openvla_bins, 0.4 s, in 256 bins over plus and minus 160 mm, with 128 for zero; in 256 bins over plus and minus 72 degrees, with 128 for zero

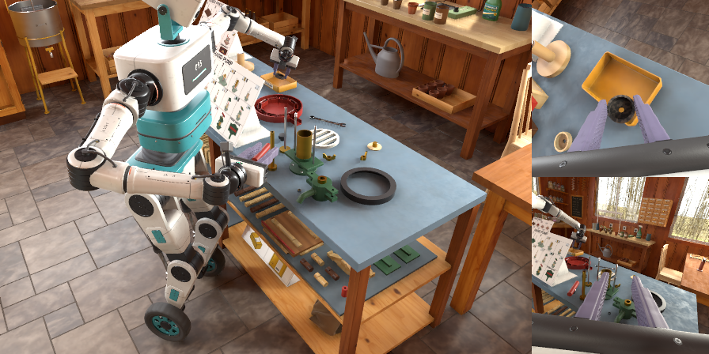R 2 -76 1290, 46 -41 79, 89 26 -38, 40. L 73 -514 2305, -10 28 96, 94 33 0, 46. Base. Camera 1037, -1 -81 -59

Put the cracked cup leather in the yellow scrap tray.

128 128 128 128 128 128 79 127 114 168 141 126 94 73 128 128 128
